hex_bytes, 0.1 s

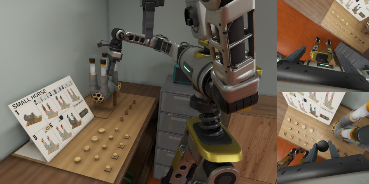R -149 328 1035, -23 97 -9, -38 0 93, 35. L 29 66 621, 0 100 0, -5 0 100, 110. Base. Camera 648, 1 40 92, 100 -3 0

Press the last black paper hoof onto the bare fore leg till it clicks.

7B38F67677DB80A891B5A800800800800800800000800800800
